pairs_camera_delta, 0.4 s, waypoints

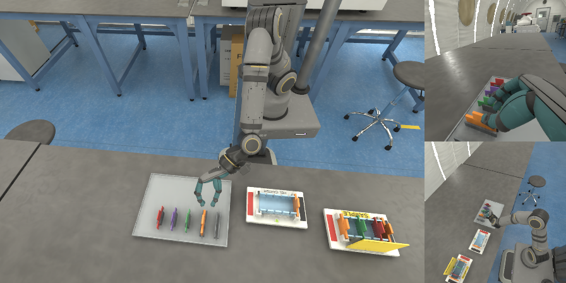R -13 181 643, -7 99 11, -99 -8 9, 17, tips 12 25 105, 18 54 106, 3 54 106. Camera 1576, -2 -59 -81

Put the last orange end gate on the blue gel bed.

position x=-14 y=+54 z=+19 rotation rx=-0.2 ry=-0.1 rz=+0.1 grip=+1 thumb thumb_x=+0 thumb_y=+0 thumb_z=+0 middle middle_x=+0 middle_y=+0 middle_z=+0
